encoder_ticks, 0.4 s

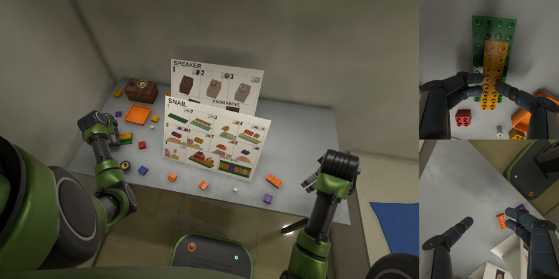R joints 10 -8 126 -18 -86 -150, 427 -307 910, -3 6 -100, -73 69 6, 56, tips 0 -37 145, 12 36 147, -12 36 147. L joints 41 16 76 16 -54 155, 513 560 785, 1 0 -100, 93 35 1, 17, tips 0 18 128, 12 -17 130, -12 -17 131. Torso joints 645. Base. Head 12 59. Camera 99 15 1635, 50 11 -86, 21 -98 0
2161,1956,3483,1842,1070,343,56,0,-37,145,12,36,147,-12,36,147,2513,2225,2916,2233,1431,3812,17,0,18,128,12,-17,130,-12,-17,131,645,0,0,2048,2183,2720

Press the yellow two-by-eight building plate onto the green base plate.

2161,1956,3483,1842,1070,343,56,0,-37,145,12,36,147,-12,36,147,2512,2223,2905,2232,1450,3809,2,0,8,123,12,-9,127,-12,-8,127,645,0,0,2048,2183,2720
